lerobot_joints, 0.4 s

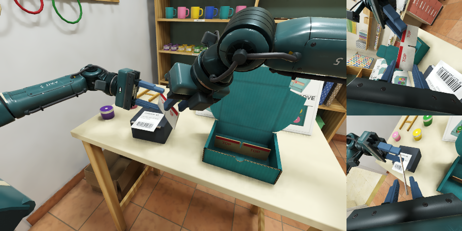R joints 114 8 -89 96 -86 54 55, 417 173 185, 29 61 -74, 69 -67 -28, 28. L joints 81 75 -77 93 -19 63 -160, 478 255 159, 19 -96 -22, -19 18 -96, 43. Torso joints 239. Base. Head 25 32. Camera 111 37 368, 77 35 -53, 42 -91 0
{"right_j1.pos": 114.1, "right_j2.pos": 8.0, "right_j3.pos": -88.7, "right_j4.pos": 96.2, "right_j5.pos": -85.8, "right_j6.pos": 54.1, "right_j7.pos": 54.9, "right_grip.pos": 25, "left_j1.pos": 80.9, "left_j2.pos": 75.4, "left_j3.pos": -77.0, "left_j4.pos": 93.0, "left_j5.pos": -18.6, "left_j6.pos": 63.4, "left_j7.pos": -159.7, "left_grip.pos": 39, "t1.pos": 238.9, "forward.pos": 0.0, "left.pos": 0.0, "turn_left.pos": 0.0, "pan.pos": 24.6, "tilt.pos": 32.2}

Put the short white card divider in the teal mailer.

{"right_j1.pos": 112.5, "right_j2.pos": 5.8, "right_j3.pos": -90.2, "right_j4.pos": 94.3, "right_j5.pos": -87.9, "right_j6.pos": 52.5, "right_j7.pos": 55.3, "right_grip.pos": 25, "left_j1.pos": 80.9, "left_j2.pos": 75.4, "left_j3.pos": -77.0, "left_j4.pos": 93.1, "left_j5.pos": -18.6, "left_j6.pos": 63.3, "left_j7.pos": -159.7, "left_grip.pos": 30, "t1.pos": 238.9, "forward.pos": 0.0, "left.pos": 0.2, "turn_left.pos": 0.0, "pan.pos": 24.6, "tilt.pos": 32.2}
